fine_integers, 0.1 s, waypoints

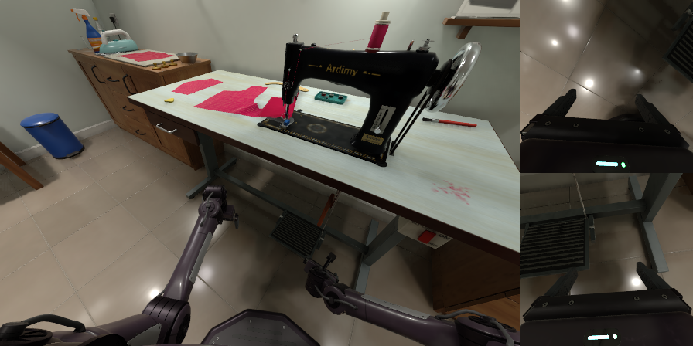R 436 -230 238, 54 -33 -78, -52 -85 0, 110. L 522 212 362, 0 0 -100, 0 -100 0, 110. Base. Camera 136 8 1057, 73 8 -68, 11 -99 0
43625,-23046,23775,26941,-7575,9526,10990,52245,21207,36216,-31412,0,31,11000,0,0,0

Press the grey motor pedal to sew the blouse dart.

done
